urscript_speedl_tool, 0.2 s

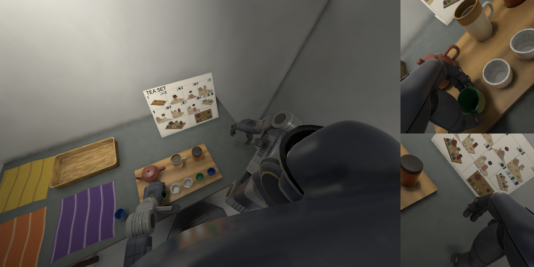R 195 556 345, 0 100 0, -70 0 71, 64, tips 15 7 125, 24 86 126, 6 86 125, -10 40 66, -21 39 60. L -182 692 113, 0 100 0, 17 0 -99, 39, tips 15 -18 124, 24 -72 126, 6 -72 126, -10 -42 56, -22 -42 51. Base. Head -25 56. Camera 740, 0 83 56, 100 0 0

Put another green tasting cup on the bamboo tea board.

speedl(in_tool([0.000, 0.000, 0.000, 0.00, 0.00, 0.00]), a=5) # right
rq_move(86) # right
set_thumb([0.000, 0.000, 0.000]) # right
set_index([0.000, 0.000, 0.000]) # right
set_middle([0.000, 0.000, 0.000]) # right
set_ring([0.000, 0.000, 0.000]) # right
set_little([0.000, 0.000, 0.000]) # right
speedl(in_tool([0.000, 0.000, 0.000, 0.00, 0.00, 0.00]), a=5) # left
rq_move(137) # left
set_thumb([0.004, 0.019, 0.001]) # left
set_index([0.002, -0.025, 0.000]) # left
set_middle([0.000, -0.026, 0.001]) # left
set_ring([0.000, 0.000, 0.000]) # left
set_little([0.000, 0.000, 0.000]) # left
set_base([0.000, 0.000, 0.00])
set_head([0.00, 0.00])
